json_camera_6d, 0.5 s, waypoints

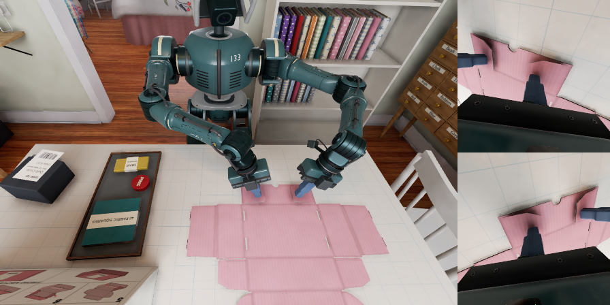R 89 125 649, 33 68 65, 94 -26 -21, 0. L 222 126 653, -39 70 61, 92 27 28, 0. Base. Camera 584, 3 -68 -74
{"right": {"position": [0.089, 0.125, 0.649], "rotation": [-0.027, -0.681, 0.732, 0.943, -0.260, -0.207], "gripper": 0.000}, "left": {"position": [0.222, 0.126, 0.653], "rotation": [-0.032, -0.666, 0.745, 0.922, 0.269, 0.280], "gripper": 0.000}, "base": [0.000, 0.000, 0.000]}

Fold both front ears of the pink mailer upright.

{"right": {"position": [0.088, 0.089, 0.608], "rotation": [-0.027, -0.679, 0.733, 0.961, -0.220, -0.168], "gripper": 0.000}, "left": {"position": [0.226, 0.086, 0.611], "rotation": [-0.030, -0.664, 0.747, 0.944, 0.226, 0.240], "gripper": 0.000}, "base": [0.000, 0.000, 0.000]}
